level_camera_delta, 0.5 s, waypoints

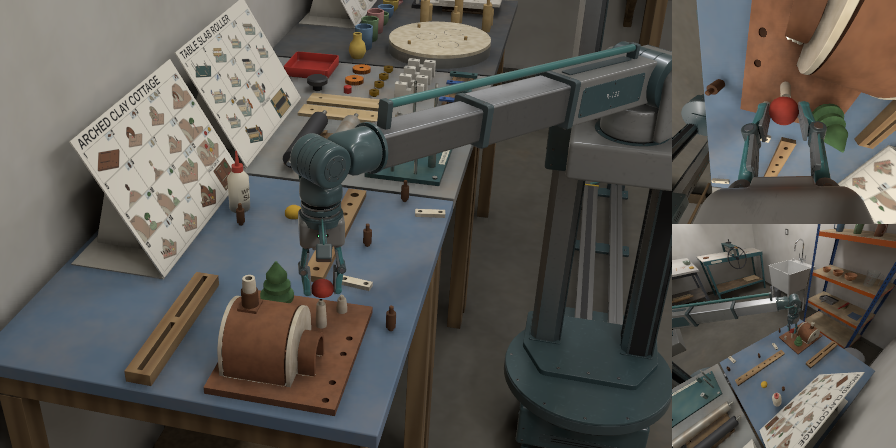R -25 847 1231, 0 100 0, -100 0 -10, 37. Base. Camera 942, 0 51 86, 100 0 0

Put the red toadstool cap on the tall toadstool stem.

R497513498500500500491
